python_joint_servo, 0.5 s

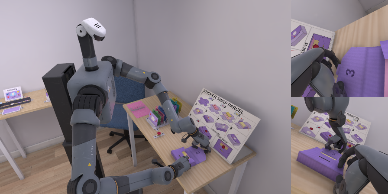R joints -5 54 -41 101 -1 4 56, 487 -181 21, 26 44 -86, 83 36 44, 7, tips 17 30 108, 26 64 108, 6 44 71, -13 41 63. L joints 70 15 -102 66 37 -48 71, 623 -58 7, 2 22 -97, -92 39 7, 18, tips 17 -23 107, 26 -71 110, 6 -44 75, -13 -40 67. Torso joints 726. Base. Camera 299 -827 852, 0 86 -50, 100 -3 -5
right.servo_j([-0.085, 0.940, -0.720, 1.764, -0.023, 0.064, 0.980])
right.gripper.move(0.007)
right.move_thumb(0.017, 0.030, 0.108)
right.move_index(0.026, 0.064, 0.108)
right.move_middle(0.006, 0.044, 0.071)
right.move_ring(-0.013, 0.041, 0.063)
left.servo_j([1.214, 0.261, -1.788, 1.147, 0.654, -0.835, 1.234])
left.gripper.move(0.018)
left.move_thumb(0.017, -0.023, 0.107)
left.move_index(0.026, -0.071, 0.110)
left.move_middle(0.006, -0.044, 0.075)
left.move_ring(-0.013, -0.040, 0.067)
torso.move(0.726)
base.move(0.000, 0.000, 0.000)

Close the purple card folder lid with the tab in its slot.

right.servo_j([-0.079, 0.935, -0.729, 1.750, -0.022, 0.065, 0.978])
right.gripper.move(0.000)
right.move_thumb(0.017, 0.035, 0.106)
right.move_index(0.024, 0.060, 0.108)
right.move_middle(0.006, 0.044, 0.072)
right.move_ring(-0.013, 0.041, 0.064)
left.servo_j([1.152, 0.307, -1.798, 1.212, 0.351, -0.837, 1.457])
left.gripper.move(0.017)
left.move_thumb(0.018, -0.023, 0.107)
left.move_index(0.026, -0.069, 0.109)
